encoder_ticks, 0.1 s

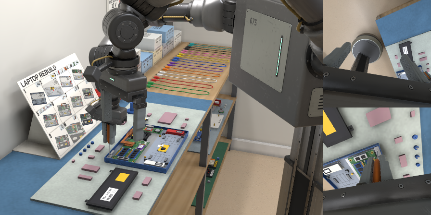R joints 84 52 -115 104 -61 -11 -86, 452 -376 90, 1 0 -100, 74 -68 0, 14. L joints 132 6 -138 100 -42 35 -159, 531 124 371, 0 0 -100, 34 -94 0, 110. Torso joints 842. Base. Camera 742 981 766, -31 -88 -37, -95 31 4
3005,2635,738,3236,1349,1924,1064,14,3555,2119,481,3187,1565,2447,234,110,842,0,0,2048

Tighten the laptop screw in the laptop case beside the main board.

3033,2625,689,3236,1380,1938,730,0,3554,2119,481,3188,1565,2446,234,110,842,0,0,2048
